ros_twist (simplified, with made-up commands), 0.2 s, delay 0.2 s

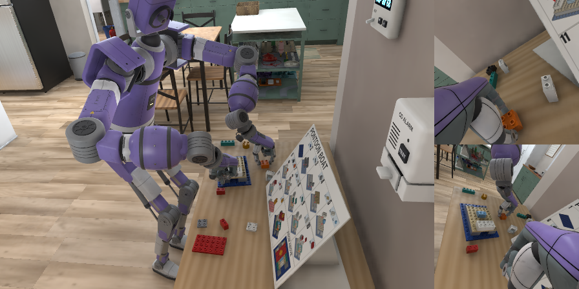R 455 -260 134, -7 3 -100, 35 94 0, 0, tips 21 44 80, 17 48 124, 6 43 74, -10 40 66. L 511 40 22, 0 0 -100, -91 -41 0, 17, tips 15 -25 125, 15 -69 126, 6 -43 74, -10 -40 66. Base. Camera 789 -979 761, -37 77 -52, 92 39 -7

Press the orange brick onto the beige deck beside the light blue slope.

right_twist: {linear: {x: 0.000, y: 0.000, z: 0.000}, angular: {x: 0.00, y: 0.00, z: 0.00}}
right_gripper: {position: 0.000}
right_thumb: {thumb_x: 0.000, thumb_y: 0.000, thumb_z: 0.000}
right_index: {index_x: 0.000, index_y: 0.000, index_z: 0.000}
right_middle: {middle_x: 0.000, middle_y: 0.000, middle_z: 0.000}
right_ring: {ring_x: 0.000, ring_y: 0.000, ring_z: 0.000}
left_twist: {linear: {x: 0.000, y: 0.000, z: 0.000}, angular: {x: 0.00, y: 0.00, z: 0.00}}
left_gripper: {position: 0.000}
left_thumb: {thumb_x: 0.005, thumb_y: -0.058, thumb_z: -0.015}
left_index: {index_x: 0.008, index_y: 0.053, index_z: -0.014}
left_middle: {middle_x: 0.000, middle_y: 0.001, middle_z: -0.016}
left_ring: {ring_x: 0.000, ring_y: 0.000, ring_z: -0.013}
cmd_vel: {linear: {x: 0.000, y: 0.000}, angular: {z: 0.00}}
